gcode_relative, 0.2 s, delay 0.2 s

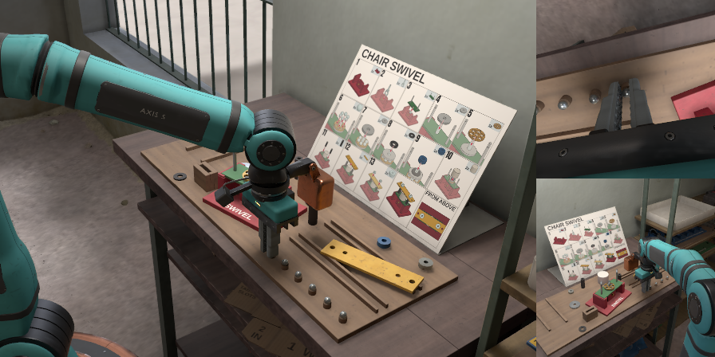R 428 -289 34, 1 0 -100, 13 99 0, 11. Camera -212 -989 757, 57 63 -52, 74 -67 0

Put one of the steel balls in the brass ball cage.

G91 G1 X2.2 Y4.1 Z19.4 A0.0 B0.1 C-0.2 S7.1
